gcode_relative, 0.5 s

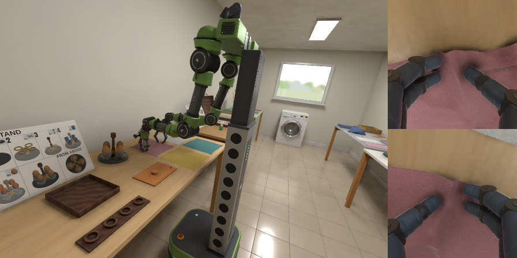R 557 -104 837, -2 0 -100, -93 -37 2, 27, tips 0 -23 145, 12 21 147, -12 21 147. L 546 123 837, -1 1 -100, 95 -32 -1, 25, tips 0 22 145, 12 -21 147, -12 -20 147. Base. Camera -323 1123 1381, 41 -87 -26, -89 -45 11

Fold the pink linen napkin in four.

T1 G91 G1 X0.3 Y2.3 Z0.7 A0.0 B-0.2 C3.4 S11.7
T1 M100 (thumb) 0.0 6.1 -0.2
T1 M100 (index) 0.0 -7.4 -0.1
T1 M100 (middle) 0.0 -7.8 0.1
T2 G91 G1 X-0.3 Y-1.0 Z-0.1 A0.2 B0.3 C-3.5 S10.1
T2 M100 (thumb) 0.0 -6.5 -0.1
T2 M100 (index) 0.0 7.7 -0.2
T2 M100 (middle) 0.0 7.5 0.0
